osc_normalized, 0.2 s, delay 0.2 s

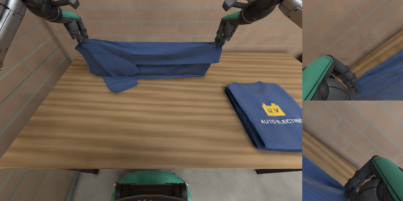R 678 -307 211, 13 0 -99, 99 0 13, 0, tips 16 36 124, 22 49 125, 6 49 126, -12 47 122, -27 49 110. L 675 301 218, 14 0 -99, -99 1 -14, 0, tips 18 -45 121, 21 -60 126, 5 -57 126, -13 -50 122, -28 -51 109. Base. Head 0 42. Camera 164 0 448, 60 0 -80, 0 -100 0

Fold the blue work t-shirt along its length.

[-0.081, -0.004, -0.089, -0.008, -0.127, -0.004, 1.00, 0.000, 0.000, 0.000, 0.000, 0.000, 0.000, 0.000, 0.000, 0.000, 0.000, 0.000, 0.000, 0.000, 0.000, 0.000, -0.077, 0.009, -0.084, -0.007, -0.123, 0.014, 1.00, 0.000, 0.000, 0.000, 0.000, 0.000, 0.000, 0.000, 0.000, 0.000, 0.000, 0.000, 0.000, 0.000, 0.000, 0.000, 0.000, 0.000, 0.000, 0.000, 0.000]
